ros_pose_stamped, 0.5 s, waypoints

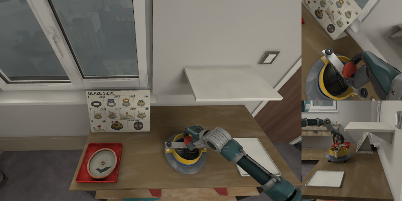R 462 -230 169, 1 0 -100, 96 29 1, 50, tips 17 14 124, 23 78 125, 6 79 125, -10 43 56, -22 42 51. Base. Camera 131 -7 820, 71 -3 -71, -4 -100 0
pose: {position: {x: 0.4616, y: -0.2301, z: 0.1693}, orientation: {x: 0.597, y: 0.802, z: 0.003, w: 0.005}}
gripper: {position: 0.0495}
thumb: {thumb_x: 0.0165, thumb_y: 0.0139, thumb_z: 0.1243}
index: {index_x: 0.0231, index_y: 0.0783, index_z: 0.1253}
middle: {middle_x: 0.0056, middle_y: 0.0785, middle_z: 0.1252}
ring: {ring_x: -0.0100, ring_y: 0.0431, ring_z: 0.0558}
little: {little_x: -0.0218, little_y: 0.0417, little_z: 0.0510}
base: {forward: 0.0000, left: 0.0000, turn_left: 0.000}

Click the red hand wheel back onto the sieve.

pose: {position: {x: 0.4622, y: -0.2308, z: 0.1678}, orientation: {x: 0.601, y: 0.799, z: -0.005, w: 0.004}}
gripper: {position: 0.0355}
thumb: {thumb_x: 0.0185, thumb_y: 0.0529, thumb_z: 0.1133}
index: {index_x: 0.0217, index_y: 0.0578, index_z: 0.1213}
middle: {middle_x: 0.0055, middle_y: 0.0605, middle_z: 0.1202}
ring: {ring_x: -0.0102, ring_y: 0.0433, ring_z: 0.0557}
little: {little_x: -0.0213, little_y: 0.0417, little_z: 0.0509}
base: {forward: 0.0000, left: 0.0001, turn_left: 0.000}
